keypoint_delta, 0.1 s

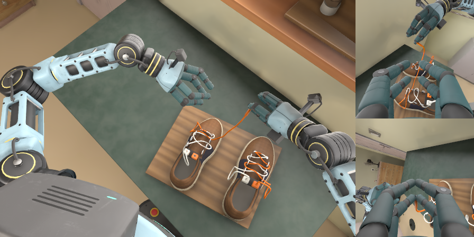R 167 664 311, -44 52 73, 56 80 -23, 0, tips 19 -5 131, 19 8 131, -19 10 131, -19 -6 132. L 28 669 346, 83 45 -33, -28 -19 -94, 16, tips 19 16 131, 19 -16 132, -19 -16 131, -19 16 131. Base. Camera 1025, -6 92 38, 100 6 0

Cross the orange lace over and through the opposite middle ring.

R500482487486465507490463519t500503499i500495499m500494498r500506497 L508490475515487515509485508t500501500i500500500m500500499r500500500 B500500500
